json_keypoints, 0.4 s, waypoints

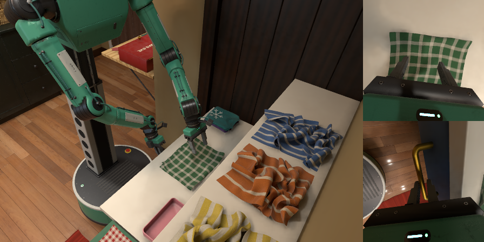R 410 58 709, 47 0 -88, 88 0 47, 16. L 619 106 880, 37 -2 -93, -8 -100 -1, 70. Base. Camera 1086 -656 1812, -46 60 -66, 78 62 3
{"right": {"points": [354.0, 57.5, 815.0, 394.2, 57.6, 700.5, 426.2, 57.6, 717.5]}, "left": {"points": [575.0, 108.8, 992.0, 615.4, 61.1, 880.1, 622.8, 151.1, 880.8]}, "base": [0.0, 0.0, 0.000]}

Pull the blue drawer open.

{"right": {"points": [357.7, 56.9, 807.5, 398.1, 57.3, 693.1, 430.1, 57.3, 710.1]}, "left": {"points": [575.0, 108.9, 992.0, 615.4, 61.1, 880.0, 622.8, 151.1, 880.8]}}
